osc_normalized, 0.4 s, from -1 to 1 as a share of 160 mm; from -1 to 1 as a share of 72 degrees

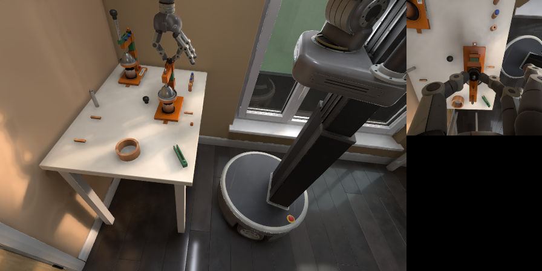R 664 23 1020, 0 0 -100, -97 -26 0, 20, tips 0 -23 175, 30 109 168, 0 20 177, -30 110 168. Base. Camera 254 767 1426, 18 -65 -74, -93 -35 8

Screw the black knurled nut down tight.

[-0.002, 0.000, 0.007, 0.001, 0.000, -0.029, 0.94, 0.000, 0.000, 0.000, 0.000, 0.000, 0.000, 0.000, 0.007, 0.003, 0.000, 0.000, 0.000, 0.000, 0.000, 0.000]
